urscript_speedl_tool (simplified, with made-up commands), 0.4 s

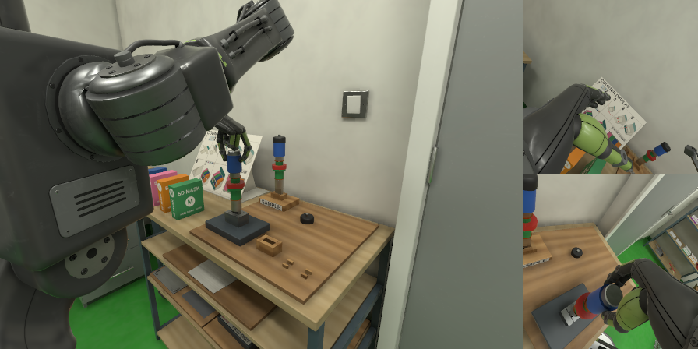R -85 162 726, 1 100 1, 97 0 -25, 34, tips 8 23 123, 25 72 125, 6 72 125, -10 41 57, -21 41 51. L -446 -7 844, 95 25 18, 17 3 -98, 96, tips 15 12 123, 21 -106 124, 4 -106 125, -13 -107 122, -28 -104 102. Base. Camera 1213, 0 29 96, 100 1 0

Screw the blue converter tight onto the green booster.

right: speedl(in_tool([0.000, 0.000, 0.000, 0.00, 0.00, 0.00]), a=5)
right: rq_move(162)
right: set_thumb([-0.042, -0.073, 0.020])
right: set_index([0.009, 0.042, 0.008])
right: set_middle([0.001, 0.037, 0.011])
right: set_ring([0.000, 0.001, 0.001])
right: set_little([-0.002, 0.000, -0.001])
left: speedl(in_tool([0.000, 0.000, 0.000, 0.00, 0.00, 0.00]), a=5)
left: rq_move(0)
left: set_thumb([0.000, 0.000, 0.000])
left: set_index([0.000, 0.000, 0.000])
left: set_middle([0.000, 0.000, 0.000])
left: set_ring([0.000, 0.000, 0.000])
left: set_little([0.000, 0.000, 0.000])
set_base([0.000, 0.000, 0.000])
